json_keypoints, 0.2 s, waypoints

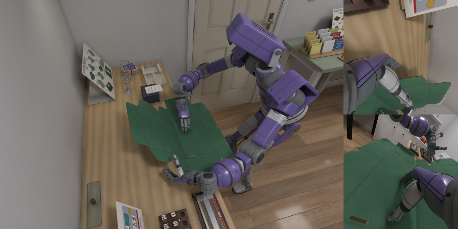R 487 -79 814, 2 3 -100, 8 100 3, 96, tips 18 -14 122, 23 100 126, 5 106 124, -13 107 122. L 667 243 922, 33 -94 10, -45 -6 89, 96, tips 15 12 123, 21 -104 125, 5 -106 125, -12 -107 121. Base. Camera 781 787 1820, -17 -68 -71, -97 26 -2
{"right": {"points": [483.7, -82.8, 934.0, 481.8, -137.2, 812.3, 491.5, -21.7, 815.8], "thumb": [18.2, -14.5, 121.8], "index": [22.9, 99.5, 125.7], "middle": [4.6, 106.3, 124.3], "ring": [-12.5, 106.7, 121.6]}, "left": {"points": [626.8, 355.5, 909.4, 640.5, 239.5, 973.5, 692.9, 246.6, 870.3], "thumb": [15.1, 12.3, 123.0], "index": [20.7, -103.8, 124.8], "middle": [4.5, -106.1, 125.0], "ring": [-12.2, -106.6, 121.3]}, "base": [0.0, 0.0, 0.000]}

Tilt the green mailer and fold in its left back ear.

{"right": {"points": [484.9, -81.3, 919.0, 480.5, -134.1, 798.8, 489.4, -27.7, 799.1], "thumb": [15.7, -8.0, 122.8], "index": [22.3, 91.0, 127.8], "middle": [4.3, 106.4, 126.0], "ring": [-12.6, 106.7, 121.6]}, "left": {"points": [624.5, 365.9, 914.2, 635.9, 242.5, 963.3, 687.5, 261.1, 861.1], "thumb": [15.1, 12.0, 123.1], "index": [20.8, -105.7, 124.6], "ring": [-12.1, -106.7, 121.7]}}
